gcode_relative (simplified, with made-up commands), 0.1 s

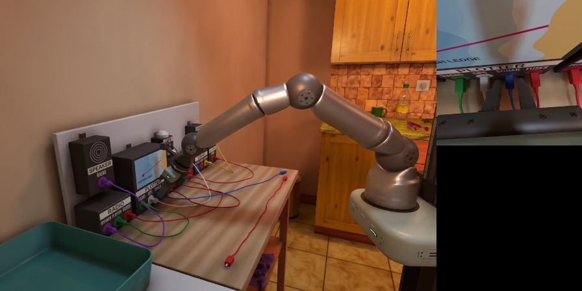R 792 -46 43, 52 -21 -83, -38 -92 0, 26. Base. Camera 569 856 454, 3 -96 -26, -100 -3 -1

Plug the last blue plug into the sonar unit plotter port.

G91 G1 X-10.8 Y5.2 Z9.2
